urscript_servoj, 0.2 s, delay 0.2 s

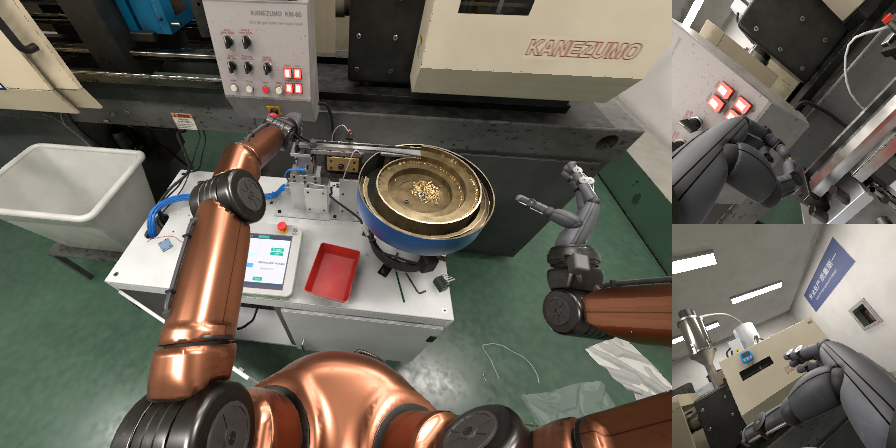R joints 48 16 10 142 -43 -91 68, 439 -318 555, 81 57 14, 48 -78 39, 81, tips 13 -10 103, 18 89 104, 3 90 105, -11 90 102. L joints 7 73 6 35 -46 9 20, 819 214 359, 45 0 -89, -89 0 -45, 0, tips 15 -30 90, 16 -46 91, 5 -37 54, -8 -35 49. Torso joints 229. Camera 55 8 890, 60 7 -79, 11 -99 0
servoj([0.8336, 0.2751, 0.1715, 2.4730, -0.7430, -1.5866, 1.1927]) # right
rq_move(0) # right
set_thumb([0.013, -0.010, 0.103]) # right
set_index([0.018, 0.089, 0.104]) # right
set_middle([0.003, 0.090, 0.105]) # right
set_ring([-0.011, 0.090, 0.102]) # right
servoj([0.1209, 1.2750, 0.1023, 0.6115, -0.8064, 0.1536, 0.3563]) # left
rq_move(255) # left
set_thumb([0.015, -0.030, 0.090]) # left
set_index([0.016, -0.046, 0.091]) # left
set_middle([0.005, -0.037, 0.054]) # left
set_ring([-0.008, -0.035, 0.049]) # left
set_torso([0.229])

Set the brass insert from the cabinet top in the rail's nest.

servoj([0.1219, 1.2851, 0.1044, 0.6021, -0.8055, 0.1526, 0.3530]) # left
rq_move(254) # left
set_thumb([0.015, -0.032, 0.089]) # left
set_index([0.016, -0.043, 0.090]) # left
set_middle([0.005, -0.038, 0.054]) # left
